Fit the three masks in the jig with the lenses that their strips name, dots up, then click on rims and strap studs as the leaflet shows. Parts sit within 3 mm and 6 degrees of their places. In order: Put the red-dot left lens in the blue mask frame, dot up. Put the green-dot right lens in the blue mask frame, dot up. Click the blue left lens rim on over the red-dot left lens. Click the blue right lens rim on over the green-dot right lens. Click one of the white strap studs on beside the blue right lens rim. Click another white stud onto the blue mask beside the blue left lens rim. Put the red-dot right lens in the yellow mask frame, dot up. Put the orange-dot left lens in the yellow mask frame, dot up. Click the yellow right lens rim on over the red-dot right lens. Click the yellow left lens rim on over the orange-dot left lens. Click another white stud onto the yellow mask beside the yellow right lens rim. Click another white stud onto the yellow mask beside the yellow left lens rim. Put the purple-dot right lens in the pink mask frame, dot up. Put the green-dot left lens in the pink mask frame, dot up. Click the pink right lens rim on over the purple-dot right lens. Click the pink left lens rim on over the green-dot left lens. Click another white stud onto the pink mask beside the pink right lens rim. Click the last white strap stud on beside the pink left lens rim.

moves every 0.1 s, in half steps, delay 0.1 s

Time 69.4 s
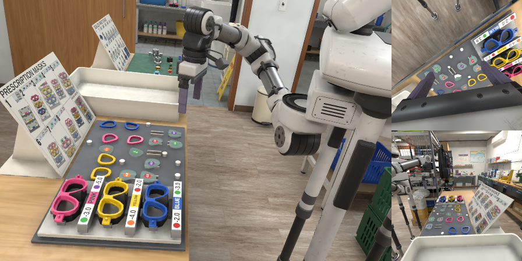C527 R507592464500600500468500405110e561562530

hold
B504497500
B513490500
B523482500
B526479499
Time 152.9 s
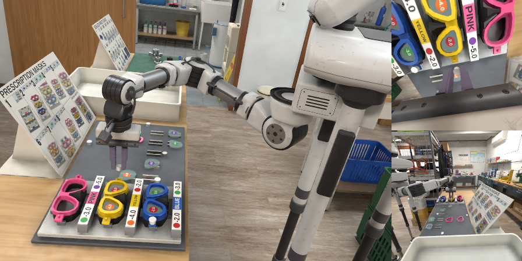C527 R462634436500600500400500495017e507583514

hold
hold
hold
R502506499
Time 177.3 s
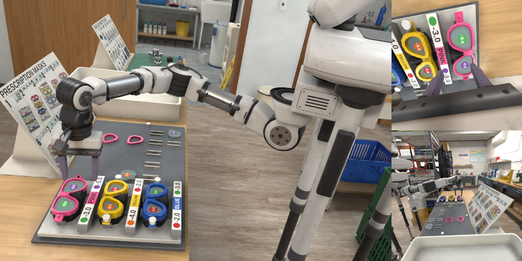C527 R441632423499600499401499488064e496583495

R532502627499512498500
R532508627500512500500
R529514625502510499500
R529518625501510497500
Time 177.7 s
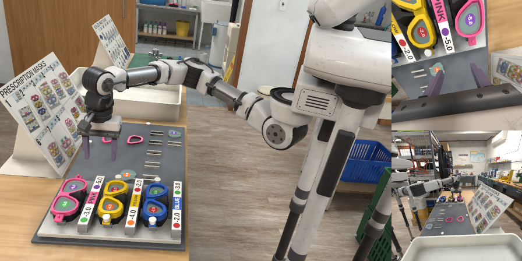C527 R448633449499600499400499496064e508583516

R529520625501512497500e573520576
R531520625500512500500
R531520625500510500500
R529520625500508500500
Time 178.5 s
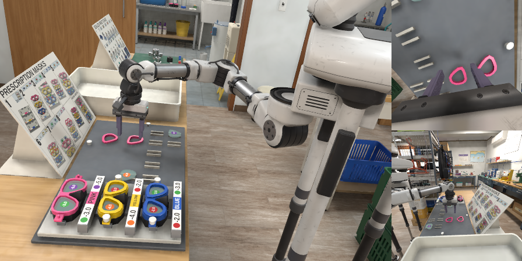C527 R459641499500600499400500508064e538589542

R508526535
R503516514
hold
hold
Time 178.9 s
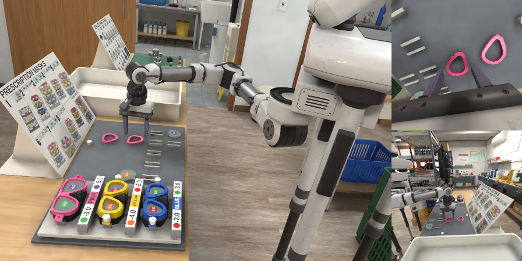C527 R461646509500600499400500509064e544592545

hold
R498512501
R499524503
R499524503
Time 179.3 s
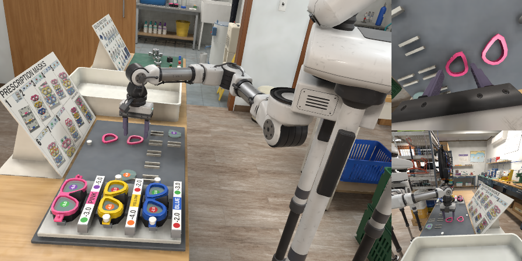C527 R461648509500600499400500509064e544592545

R500514500501500502483
hold
hold
hold
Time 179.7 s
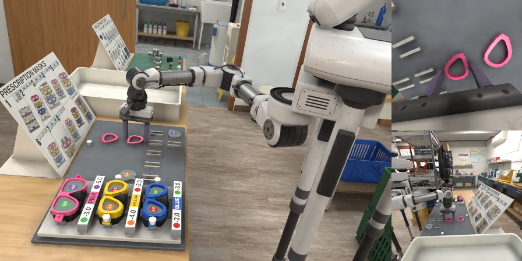C527 R461650509500600499400500509064e544594545

hold
hold
R500496500
R498476494
R493454481
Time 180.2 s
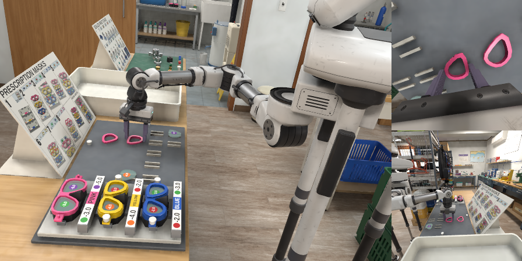C527 R461650509500600499400500509056e544594545

R482448443
R471456404499498498500
R464468379
R462476373500498500500
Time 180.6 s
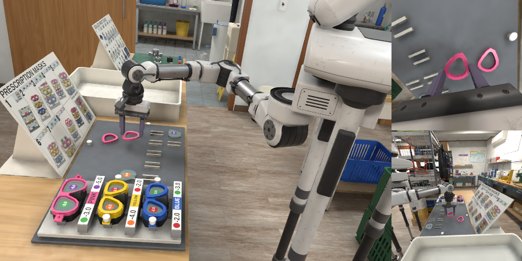C527 R458641498500600499400500508056e537589542

R462480372
R461478370500498500500
R461480370500496500500e416490423
R461480370e420492418
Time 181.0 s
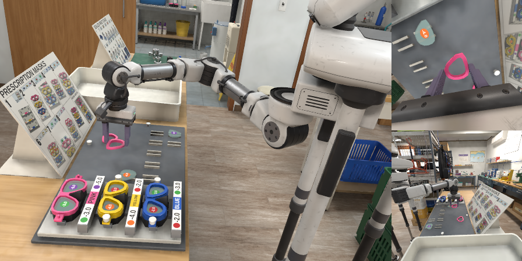C527 R450636473500600500400500507056e520585529

R462482372e425496412
R462486372498498501500e432494407
R462494372
R463500375
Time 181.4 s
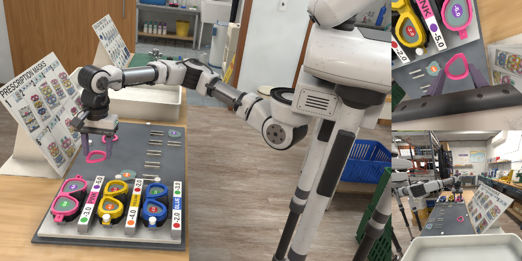C527 R443633446501600500400501505056e504583511

R469508394
R477516421
R488518460501500502500
R495514487
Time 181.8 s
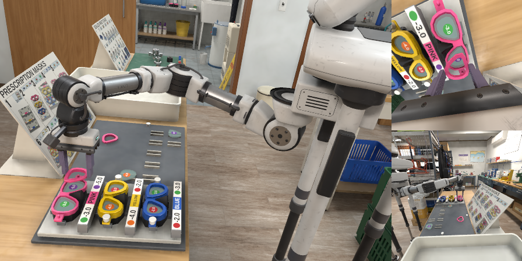C527 R436634425501600499400501505056e495584493

hold
hold
R500500500
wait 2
R498508501
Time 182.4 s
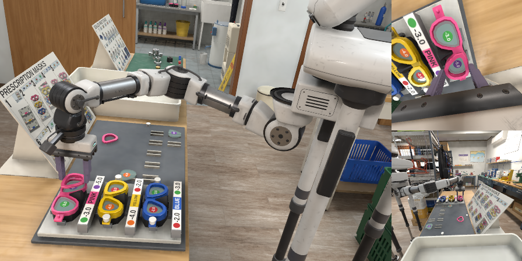C527 R436636423500600500400500505056e494585491

R498518501
R498522501
R500518500
R500518500
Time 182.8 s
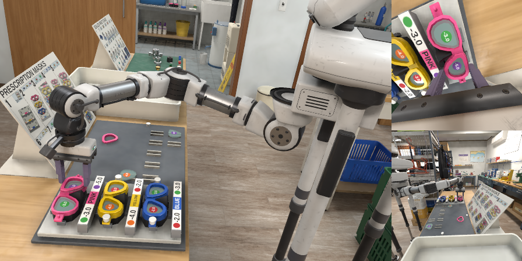C527 R435639423500600500400500505056e494586491

R500524500
R500526500
hold
R500510500
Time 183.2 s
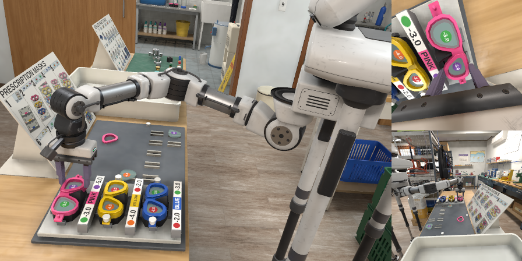C527 R435639423499600500400499505056e494587492

R500498500
R500494500
R500492500
hold
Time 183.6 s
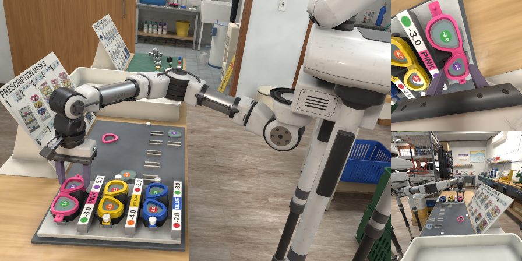C527 R435639423500600500400500505056e494586492

hold
R500498500
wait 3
R500504500
R500508500500500500510
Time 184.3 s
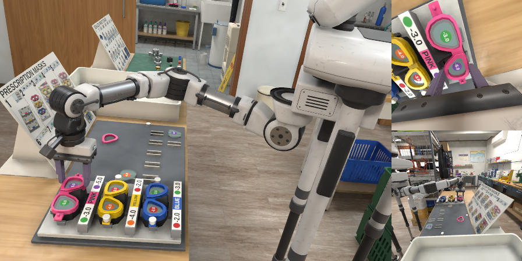C527 R435638423500600500400500505056e494586491

R500508500500498500506
hold
hold
R500498500
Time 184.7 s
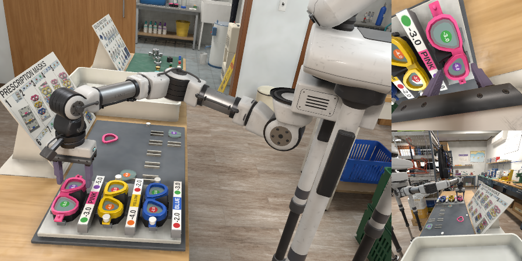C527 R435639423500600500400500504066e494586491

R501484502
R502468512500502500500
R501462546500506500500
R502470586500512500500
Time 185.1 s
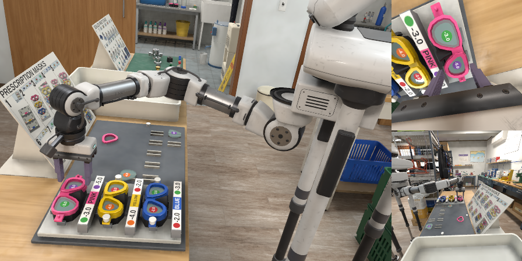C527 R436636424500600500400500504062e494585492

R502484616500522500500
R504498628500532500503
R504508632499540498500
R504516632499542498500
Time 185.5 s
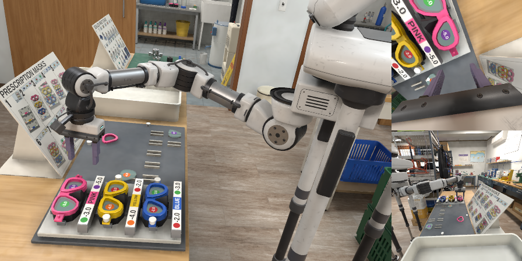C527 R436633444499600500402499519062e502583506

R504520632500544500500
R506522631500544500500
R506522631500544500500
R504522632500540500500
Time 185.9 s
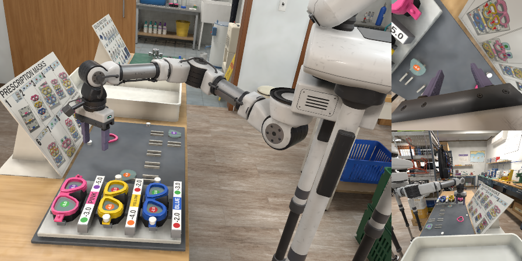C527 R437636471500600499412500547065e512584521

R503522630502532499500
R506524625502524499500
R504528602502514499500
R502532573
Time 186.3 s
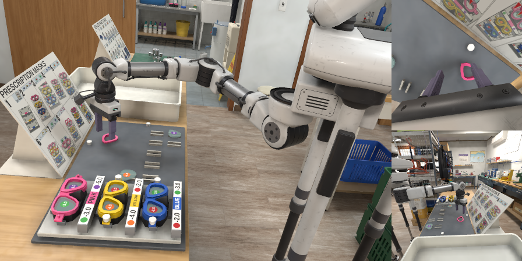C527 R438641497500600499426500567065e521586531

R500526536500500500500
R500518513
hold
hold
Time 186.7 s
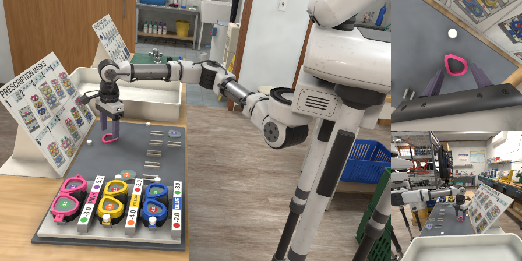C527 R438646507500600499427500568065e524589534

R500500500
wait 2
R500512500
R502522499
R502522499e499518503
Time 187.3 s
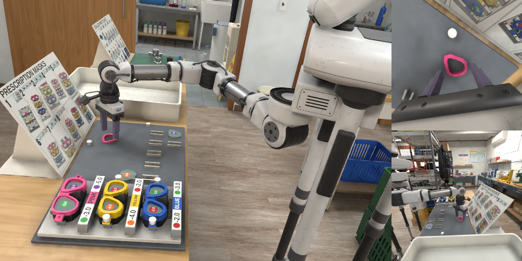C527 R438647507500600500427500568065e524589534

R500514500500500500482
hold
hold
hold
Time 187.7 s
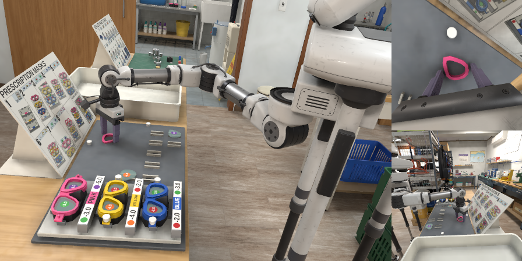C527 R438650507500600500427500568064e524592534

hold
hold
R500496500
R501476496
R500456483500504500500
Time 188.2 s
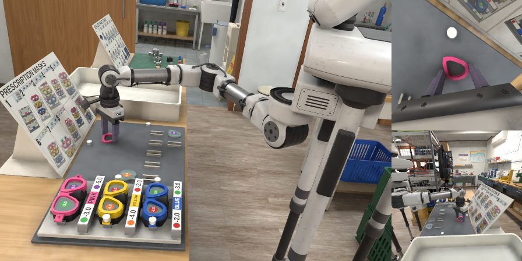C527 R438650507500600500427500568056e524592534

R499448448500514500500
R498456410500528500500
R498468384500552500500
R498476378500574500500
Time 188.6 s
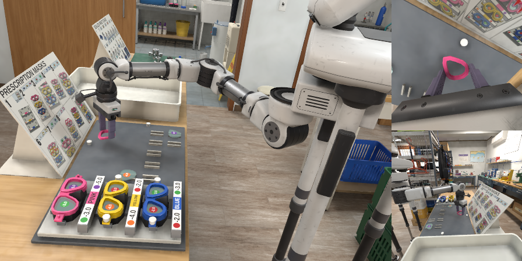C527 R438640495499600500437500578056e522587531

R498480380500590500500
R497480382500596500500
R498480384500598500500
R498480386498598501500
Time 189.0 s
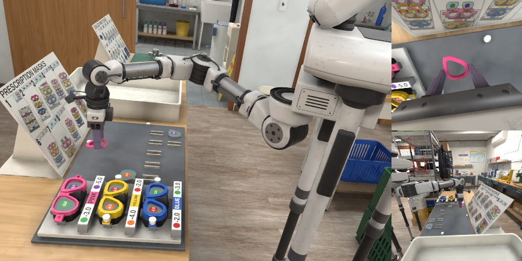C527 R437636470500600500495500600056e514581522

R498482386498598501500
R498486384500600500500
R498490384500600500500
R498494384500598500500
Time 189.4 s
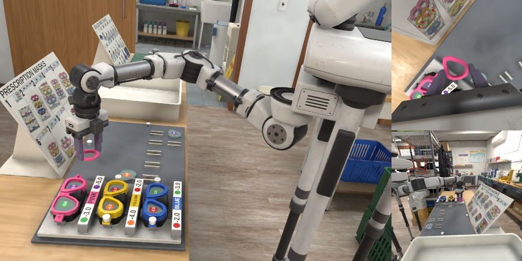C527 R437633447500600500560500580056e505576509

R496498381498594501500
R497500376498586501500
R499500375500568500500
R500500379500548500500
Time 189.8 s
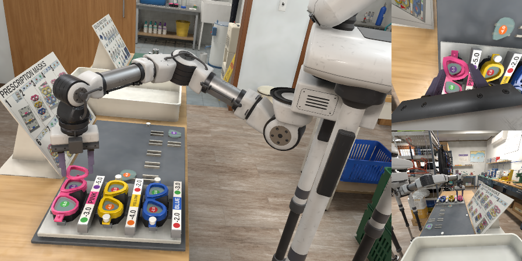C527 R437632423500600500595500530056e498573493

R500508396500526500500
R499516424
R499516460
R499512485
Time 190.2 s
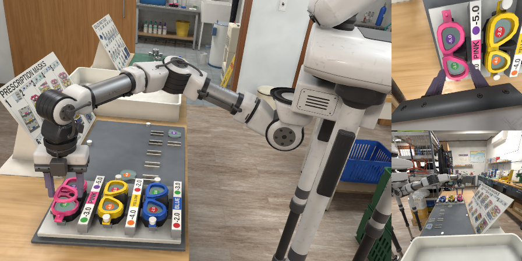C527 R437634404500600500599500514056e493574475

hold
R500504500
hold
hold
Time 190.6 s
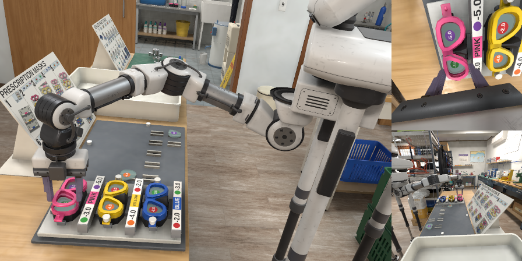C527 R437635403500600500599500514056e492574474

hold
R498510501
R498518501
R498522501
R500518500
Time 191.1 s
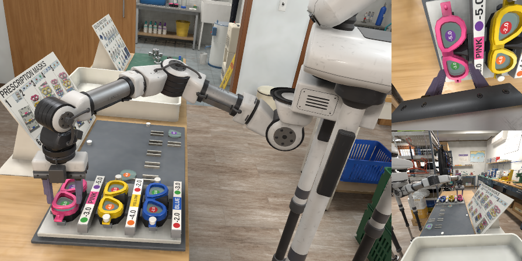C527 R436638403500600500599500514056e492575474

R500518500
R500524500
R500528500
hold
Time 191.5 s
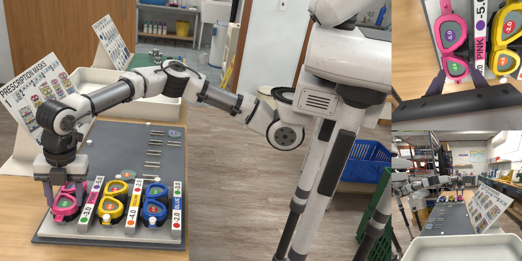C527 R436639403499600499599501514056e492576474

R501512502
R501498502
R501494502
R500492500
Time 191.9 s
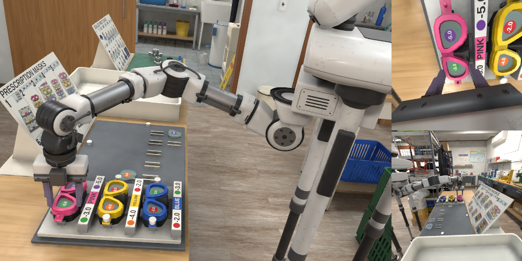C527 R436639403500600499599500514056e492576475

hold
hold
R500498500
hold
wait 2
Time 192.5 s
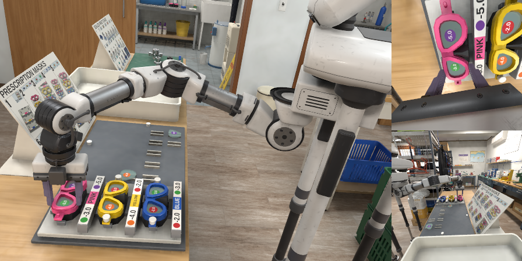C527 R436639403500600500599500514056e492576474

R501504502
R503508501500498500510
R503506501500498500506
hold
hold
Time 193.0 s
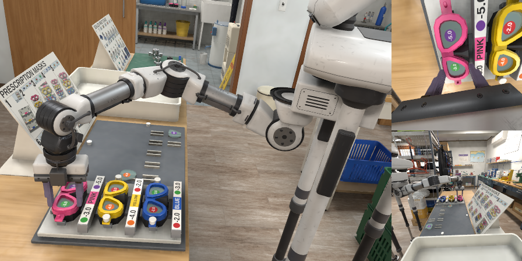C527 R437640403500600499599500515062e492576475

R500498500
R498486501
R497470510
R493462541500498500500
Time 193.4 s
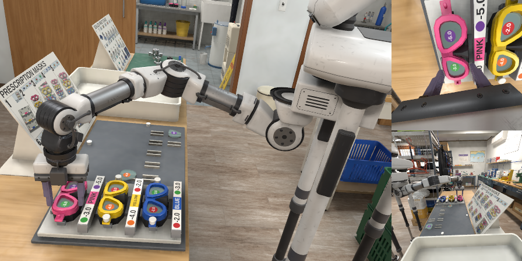C527 R437639403500600500599500515062e492576475

R489468578500492500482
R484482607500482500500
R483494620500474500464
R481498627500468500500
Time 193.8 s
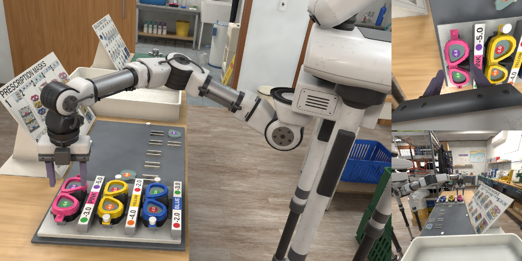C527 R435632417500600500598500521061e495573484

R483502627500462500500
R483504627500460500500
R482510625502460499500
R482518625502460499500
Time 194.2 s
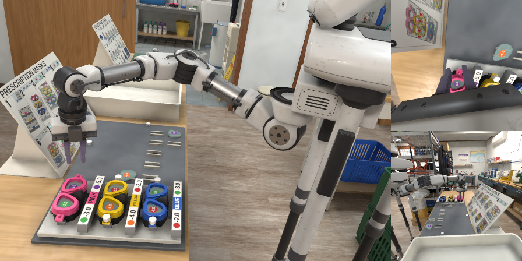C527 R431632442499600499589501545026e501574500

R482524625500460500500
R482524625500462500500
R481526623500466500500
R483526620500474500500
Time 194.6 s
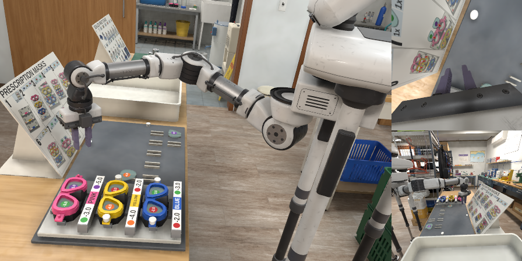C527 R427636468500600499574501567026e506578512

R483528616500482500500
R487530596502490499500
R491534567
R495528534
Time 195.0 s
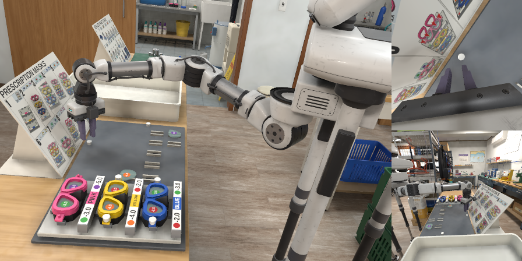C527 R424642490500600499564501577026e510583518

R498518513
hold
hold
hold
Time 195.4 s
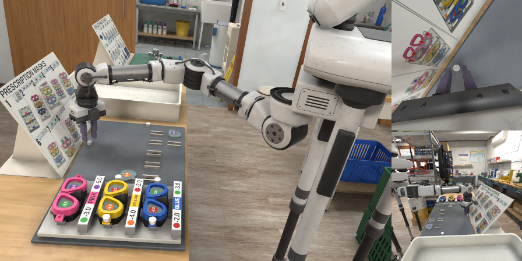C527 R423646495500600500563500577026e510585519

R498510501
R498520501
R498520501
R500512500501500502483
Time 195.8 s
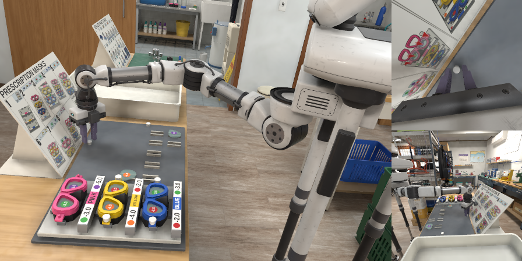C527 R423649495500600500563500577026e509586519

hold
hold
R500500500
hold
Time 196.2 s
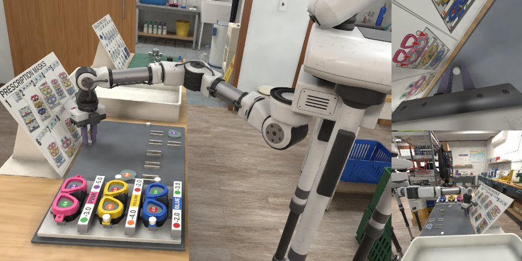C527 R423650495499600500563500577017e510586519

hold
R499496498
R501476491
R503454478500504500500
R511446439500518500500
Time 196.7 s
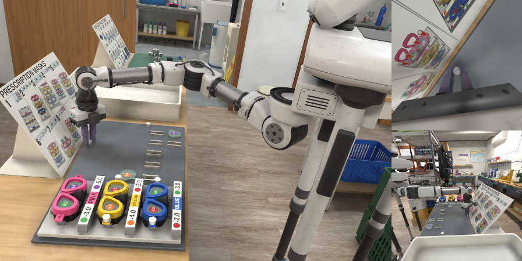C527 R423648494499600500563500577017e510586519

R518456400500536500500
R524466375500554500500e483474470
R524470369498566501500
R525474366497570499500
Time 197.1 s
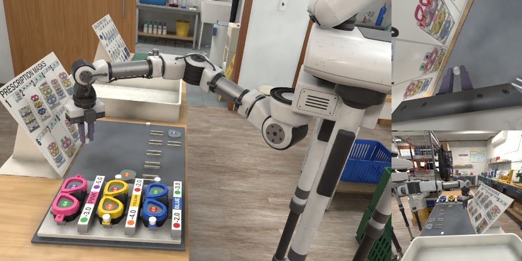C527 R426639477499600501579500561017e508579515

R525474364499570498500
R525478364500562500500
R523482371500550500500
R520498393498530501500
